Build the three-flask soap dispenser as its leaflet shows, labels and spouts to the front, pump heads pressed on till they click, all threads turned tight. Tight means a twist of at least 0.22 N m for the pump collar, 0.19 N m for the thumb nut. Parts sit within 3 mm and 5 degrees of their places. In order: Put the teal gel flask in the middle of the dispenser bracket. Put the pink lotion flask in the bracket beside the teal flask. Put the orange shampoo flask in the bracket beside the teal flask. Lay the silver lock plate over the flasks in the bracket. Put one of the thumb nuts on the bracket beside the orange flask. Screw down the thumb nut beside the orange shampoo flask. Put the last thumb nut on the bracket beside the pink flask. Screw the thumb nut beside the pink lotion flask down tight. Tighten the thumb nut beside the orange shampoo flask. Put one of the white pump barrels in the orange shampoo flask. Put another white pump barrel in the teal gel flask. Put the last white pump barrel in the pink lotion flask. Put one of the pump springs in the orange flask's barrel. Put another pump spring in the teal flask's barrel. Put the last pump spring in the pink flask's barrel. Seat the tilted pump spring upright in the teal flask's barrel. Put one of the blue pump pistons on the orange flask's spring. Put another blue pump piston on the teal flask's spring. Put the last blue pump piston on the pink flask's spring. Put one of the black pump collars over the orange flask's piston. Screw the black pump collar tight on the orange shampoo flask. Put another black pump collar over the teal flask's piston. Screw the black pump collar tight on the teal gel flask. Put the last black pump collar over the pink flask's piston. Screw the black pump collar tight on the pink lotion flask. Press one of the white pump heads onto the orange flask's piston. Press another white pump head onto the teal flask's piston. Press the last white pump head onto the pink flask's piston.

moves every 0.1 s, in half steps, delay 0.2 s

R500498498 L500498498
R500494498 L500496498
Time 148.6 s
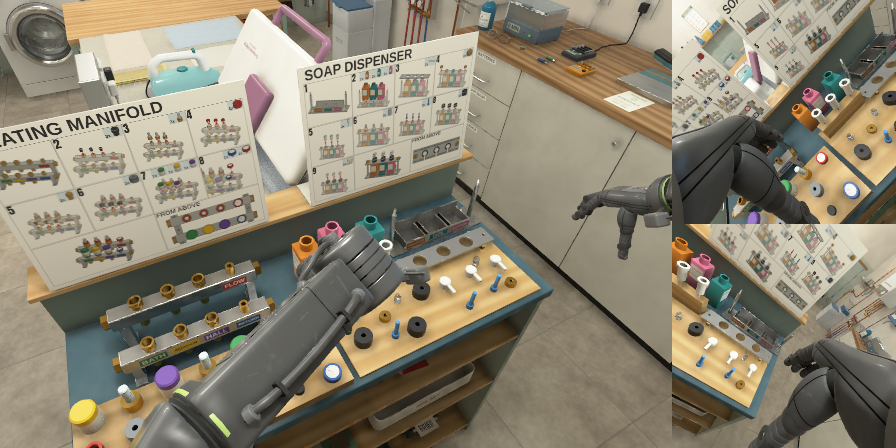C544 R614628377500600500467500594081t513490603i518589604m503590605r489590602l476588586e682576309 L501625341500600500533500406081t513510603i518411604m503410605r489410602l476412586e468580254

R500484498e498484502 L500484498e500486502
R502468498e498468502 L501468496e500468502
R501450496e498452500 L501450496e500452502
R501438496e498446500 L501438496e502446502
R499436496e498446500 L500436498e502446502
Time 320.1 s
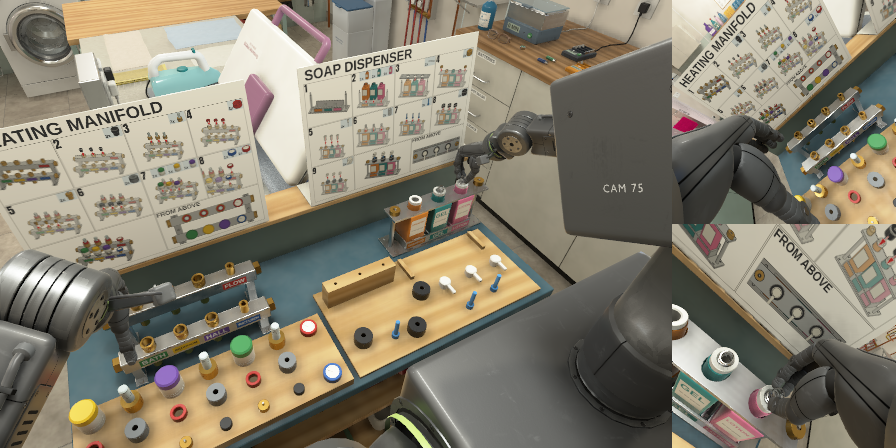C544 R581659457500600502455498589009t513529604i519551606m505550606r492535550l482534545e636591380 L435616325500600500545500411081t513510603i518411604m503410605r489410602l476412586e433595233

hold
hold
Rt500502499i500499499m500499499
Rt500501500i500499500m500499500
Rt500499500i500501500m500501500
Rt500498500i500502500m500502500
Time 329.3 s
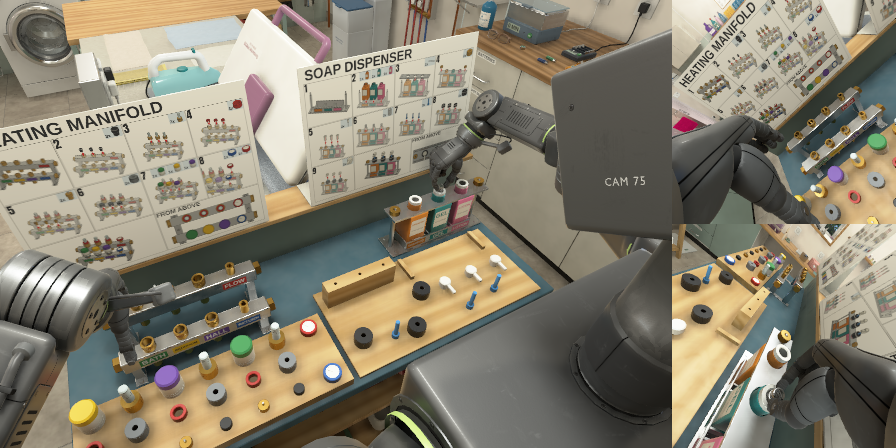C544 R565660450500600500404500471004t513528604i513551605m505537556r492534550l483533545e604602389 L435616325500600500545500411081t513510603i518411604m503410605r489410602l476412586e434595233

R502490498
R501486496
R501482496
R501482496r499501499l500501499
R501484496
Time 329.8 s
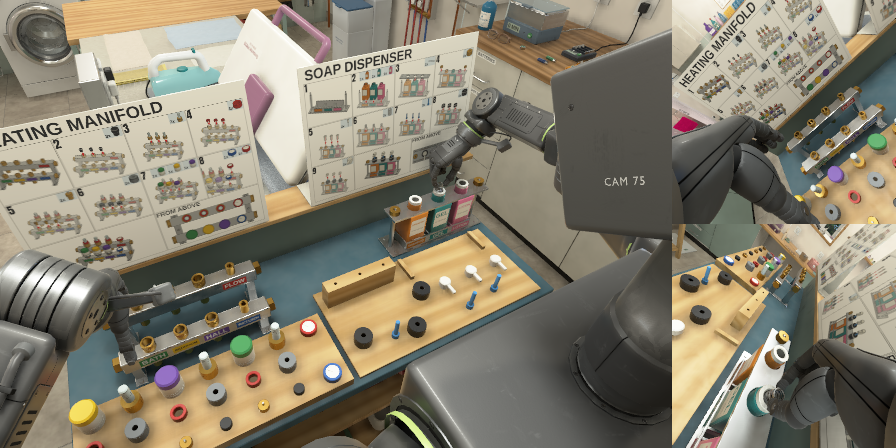C544 R565658450500600500404500471004t513528604i513551605m505538554r492534549l482534545e605600389 L435616325500600500545500411081t513510603i518411604m503410605r489410602l476412586e434595233

hold
hold
hold
R507494481496500499500
R512490460491500497500
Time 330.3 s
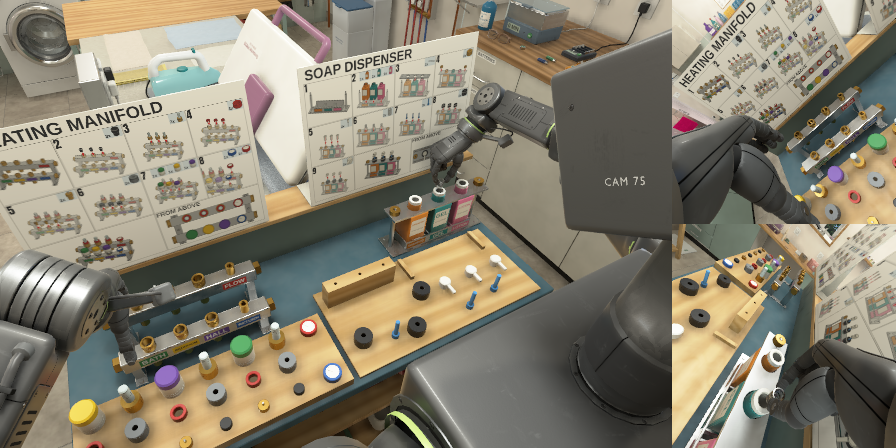C544 R565656450500600500404500471004t513528604i513551605m505538554r491535548l482535544e606599389 L435616325500600500545500411081t513510603i518411604m503410605r489410602l476412586e434595233

R520484434488502498500e589472484
R525480413485502496500
R525480403483500497500
R523480405483500497500
R520482422485500496500
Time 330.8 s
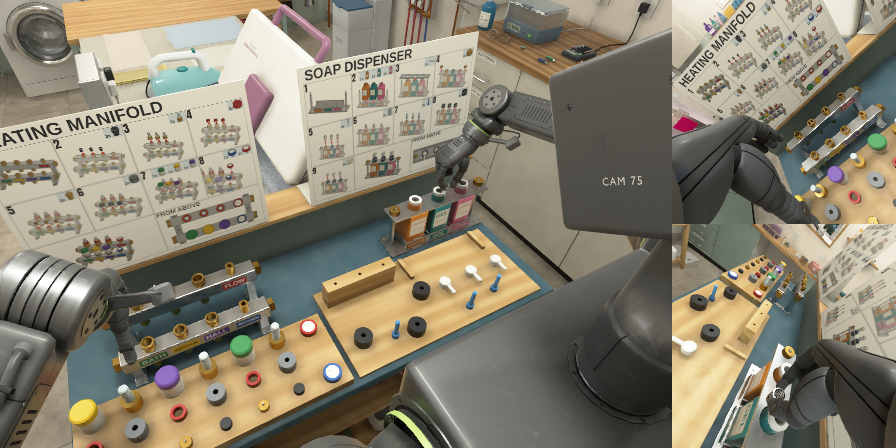C544 R568654441502600495404501472004t513528604i513551605m505538554r491535548l482535544e619595387 L435616325500600500545500411081t513510603i518411604m503410605r489410602l476412586e434595233

R515486443488500498500
R509492466
hold
hold
R501498496498500500500
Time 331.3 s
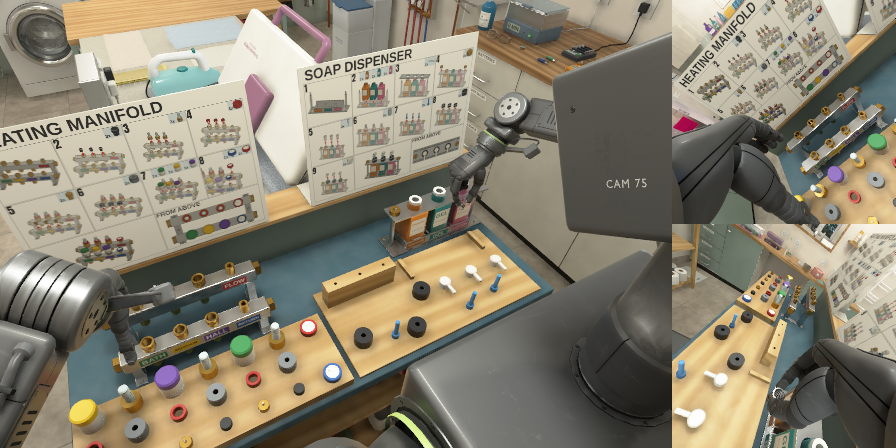C544 R571651425505599485404500472004t513528604i513551605m505538554r491535548l482535544e633593382 L435616325500600500545500411081t513510603i518411604m503410605r489410602l476412586e433595233

hold
B501499500
B507494500
R502500500 B516487501
B522483502
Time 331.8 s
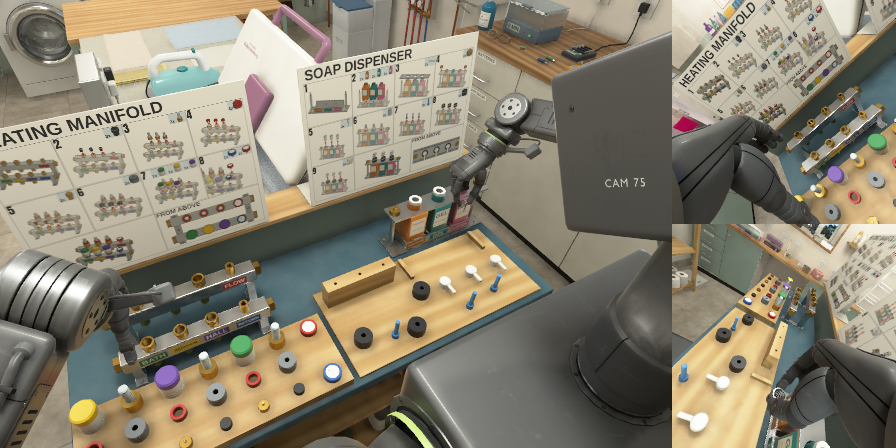C544 R572650425505599484404500472004t513528604i513551605m505538554r491535548l482535544e633593383 L435616325500600500545500411081t513510603i518411604m503410605r489410602l476412586e434595234

B518486502
hold
hold
hold
hold
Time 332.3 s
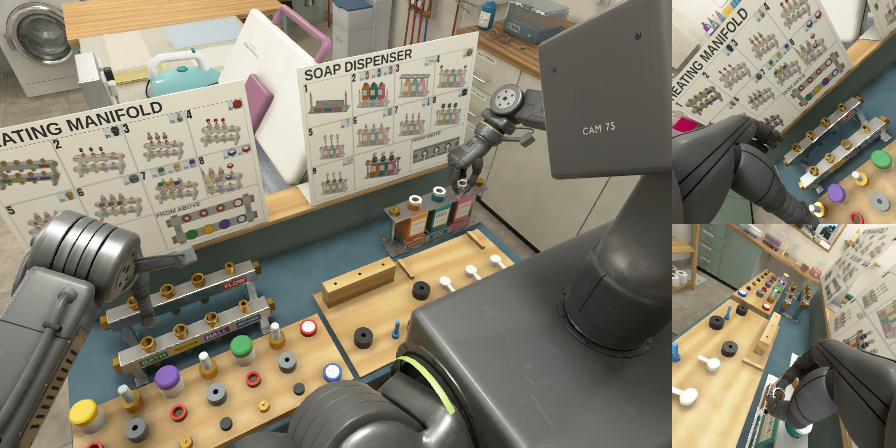C544 R574652437504598483404499472004t513528604i513551605m505538554r491535548l482535544e635593391 L438616337500600499545499411081t513510603i518411604m503410605r489410602l476412586e436595242

hold
hold
hold
hold
hold
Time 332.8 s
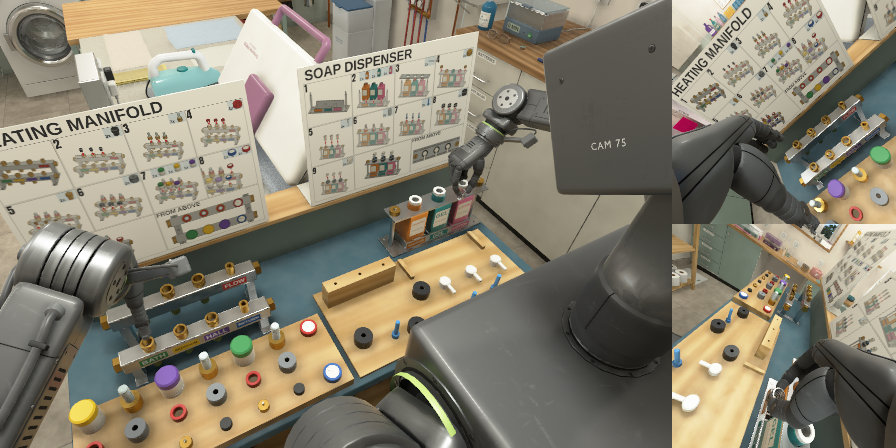C544 R573651434505599484404500472004t513528604i513551605m505538554r491535548l482535544e634593391 L437616334500600500545500411081t513510603i518411604m503410605r489410602l476412586e436595242

hold
hold
hold
R493506519
R484512537
